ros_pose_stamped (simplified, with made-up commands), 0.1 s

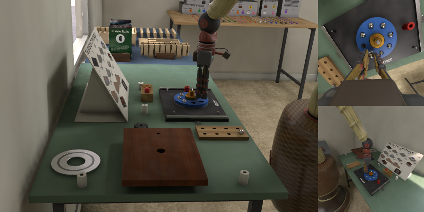R 484 -187 71, 1 0 -100, -1 -100 0, 17. Base. Camera 302 1187 577, 23 -89 -38, -96 -27 4
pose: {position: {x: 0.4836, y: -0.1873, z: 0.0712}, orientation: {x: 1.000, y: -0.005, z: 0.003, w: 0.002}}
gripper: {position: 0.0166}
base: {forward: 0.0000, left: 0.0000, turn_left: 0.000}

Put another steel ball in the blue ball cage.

pose: {position: {x: 0.4826, y: -0.1868, z: 0.0657}, orientation: {x: 1.000, y: -0.005, z: 0.002, w: 0.001}}
gripper: {position: 0.0097}
